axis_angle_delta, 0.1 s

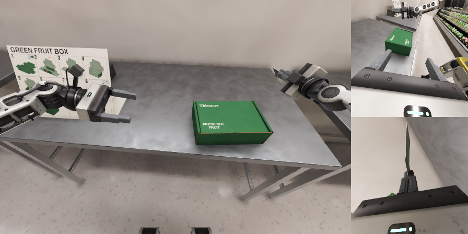R 617 -433 191, 98 7 -20, -21 42 -88, 0. L 418 140 193, 3 -97 -25, -100 -3 0, 92. Base. Head 0 48. Camera 119 0 481, 67 0 -74, 0 -100 0

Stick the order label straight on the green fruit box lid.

right position: 0.1 0.1 0.0; gripper: 0.0
left position: 0.0 0.1 0.0
base: -0.6 0.0 -2.1
